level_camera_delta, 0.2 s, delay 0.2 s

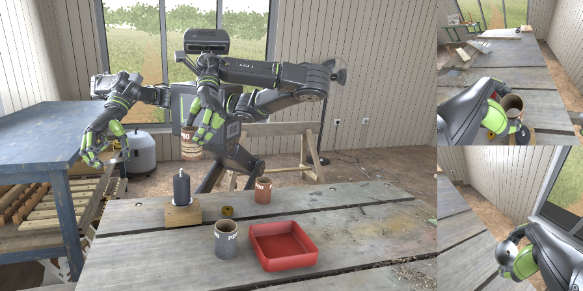R -257 240 577, 34 87 -35, -72 0 -70, 50, tips 15 13 124, 24 79 125, 7 78 125, -10 42 56, -22 42 51. L -61 186 611, -42 86 -30, -57 0 82, 45, tips 15 -14 124, 24 -74 125, 6 -75 125, -10 -41 57, -22 -41 52. Base. Camera 441, 1 33 95, 100 -2 0

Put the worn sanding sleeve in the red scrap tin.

R500500500500500500485t501518498i499491499m499491497r500500500l500500500 L579516459500481500485t501485498i499507499m500507498r500499499l500500500 B500500500
